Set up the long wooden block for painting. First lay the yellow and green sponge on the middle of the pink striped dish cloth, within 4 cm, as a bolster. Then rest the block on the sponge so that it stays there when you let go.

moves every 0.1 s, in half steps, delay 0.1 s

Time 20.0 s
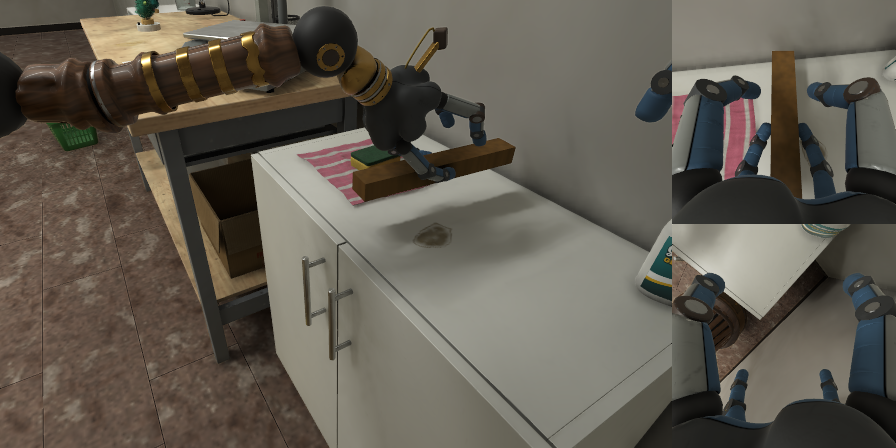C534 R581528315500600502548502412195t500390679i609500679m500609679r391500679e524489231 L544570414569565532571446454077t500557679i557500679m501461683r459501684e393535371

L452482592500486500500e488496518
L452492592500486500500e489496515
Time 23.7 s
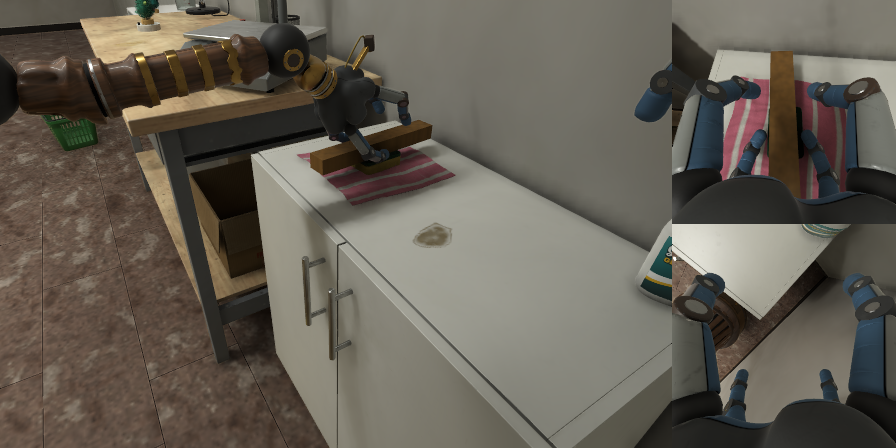C534 R581528315500600502548502412195t500390679i609500679m500609679r391500679e524489231 L522582458562565544578446469092t500557679i557500679m500445679r445500679e386535377

L492458496
L487440492
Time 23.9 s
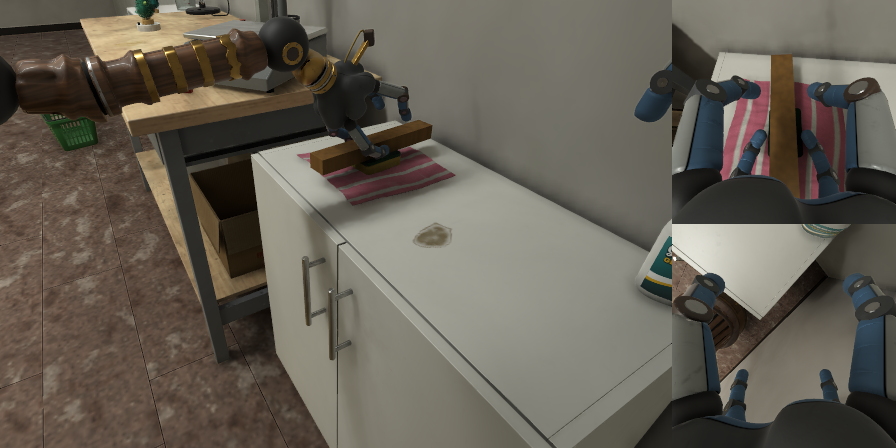C534 R581528315500600502548502412195t500390679i609500679m500609679r391500679e524489231 L522577457562565544578446469092t500557679i557500679m500445679r445500679e385535377

L474426484e489502495
L463422475e481506484
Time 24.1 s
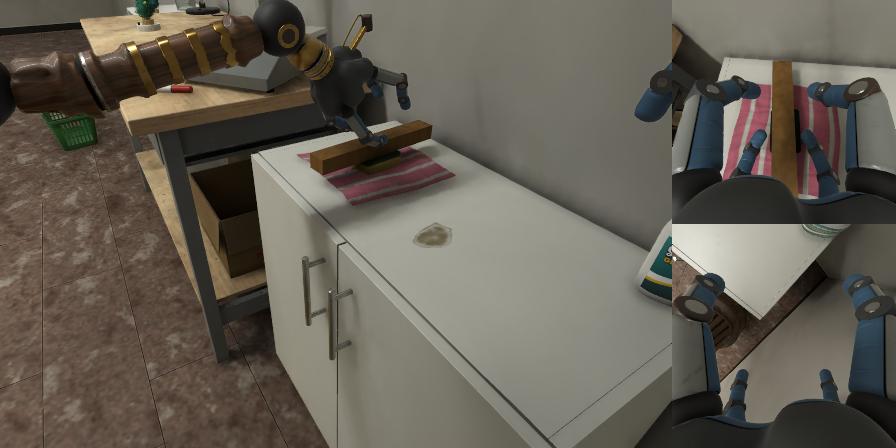C534 R581528315500600502548502412195t500390679i609500679m500609679r391500679e524489231 L519569456562565544578446469092t500557679i557500679m500445679r445500679e384536375

L455430468
L454440466
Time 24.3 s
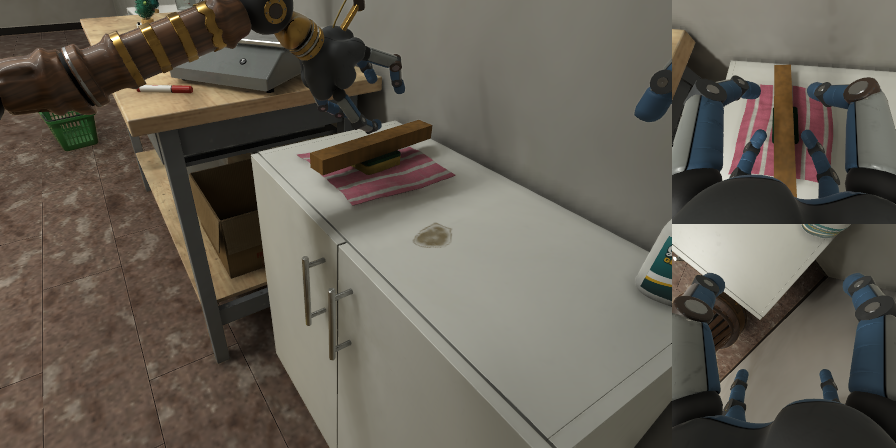C534 R581528315500600502548502412195t500390679i609500679m500609679r391500679e524489231 L514561452562565544578446469092t500557679i557500679m500445679r445500679e381537371

L457456469
L463468475
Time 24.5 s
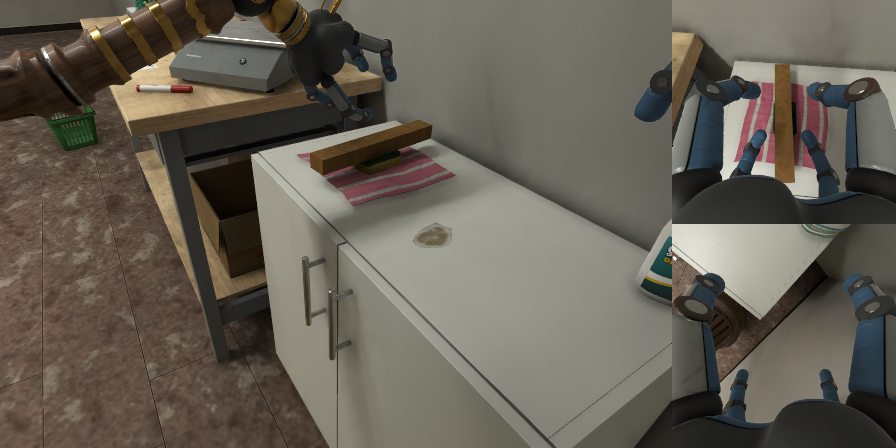C534 R581528315500600502548502412195t500390679i609500679m500609679r391500679e524489231 L511556449562565544578446469092t500557679i557500679m500445679r445500679e380538368

L475480481
L483488490
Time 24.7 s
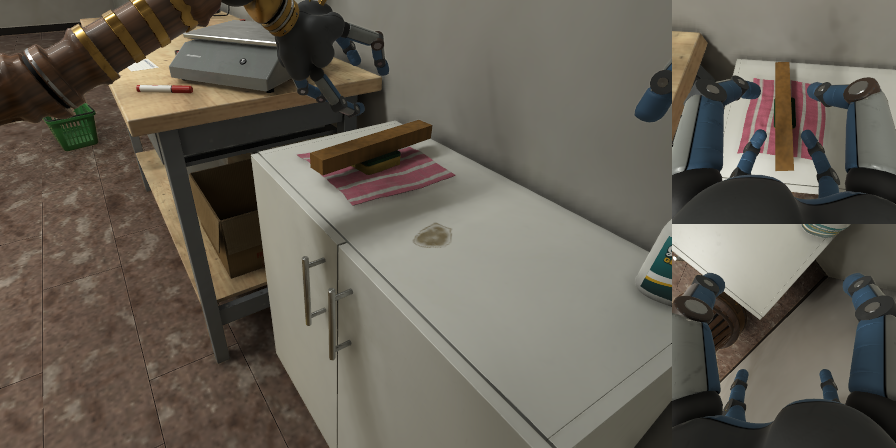C534 R581528315500600502548502412195t500390679i609500679m500609679r391500679e524489231 L507553447562565544578446469092t500557679i557500679m500445679r445500679e379540363

L489496495
hold
